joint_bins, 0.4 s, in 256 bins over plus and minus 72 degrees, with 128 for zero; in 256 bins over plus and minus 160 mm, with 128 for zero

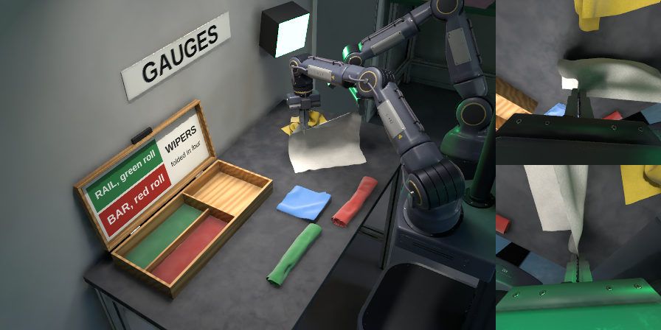R joints -1 30 12 100 -33 70 -11, 431 -200 158, -15 -14 -98, 67 -74 1, 2. L joints -41 78 -49 37 24 92 -30, 579 -41 141, -12 14 -98, -74 -67 0, 2. Torso joints 492. Base. Camera -94 1193 1068, 48 -63 -62, -82 -56 -7

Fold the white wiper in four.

130 134 124 127 120 120 129 0 133 135 131 117 131 124 132 0 128 128 128 128
